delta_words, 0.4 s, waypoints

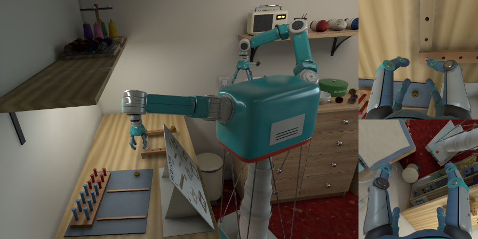R 374 483 1512, 0 100 -1, -90 0 -43, 126, tips 0 -73 123, 72 0 123, 0 72 123, -72 0 123. L -250 705 1148, 0 100 0, 63 0 77, 52, tips 0 32 123, 33 0 123, 0 -33 123, -33 0 123. Base. Camera 792, -2 44 90, 100 5 0

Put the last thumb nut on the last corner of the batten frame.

R right 0 L right 4 down 13 near 147 tipaway 0t500500500i500500500m500499500r500500500 B500500500
